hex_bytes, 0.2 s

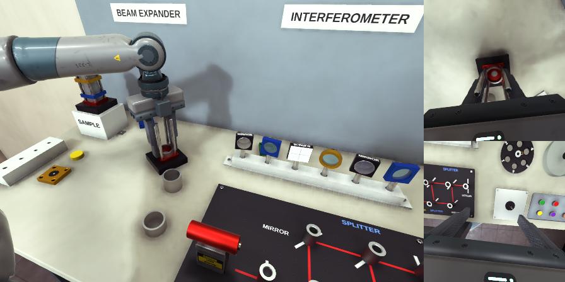R 465 156 53, 0 100 0, 92 0 -39, 128. L -134 351 467, 0 100 0, 79 -1 61, 45. Base. Head 23 35. Camera 396, 0 57 82, 100 0 0

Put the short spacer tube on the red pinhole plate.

8008008008008008000008067F67FE8008008008FA800800800800800
